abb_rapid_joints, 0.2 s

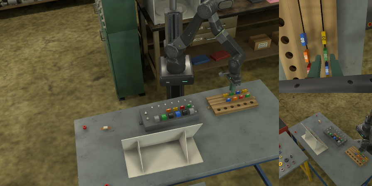R joints -53 41 89 0 50 129, 407 348 68, 0 0 -100, -97 -24 0, 20. Torso joints 501. Base. Camera 1976 -102 1406, -76 -8 -64, -2 100 -9
MoveAbsJ [-52.7,40.5,89.3,-0.3,50.2,129.0], vmax, fine, tool0;
g_MoveTo 19.8;
Set_torso [501.0];
Set_base [0.0,0.0,0.0];

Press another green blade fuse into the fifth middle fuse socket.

MoveAbsJ [-52.7,41.1,89.5,-0.3,49.4,129.0], vmax, fine, tool0;
Set_base [-0.2,-0.1,0.0];
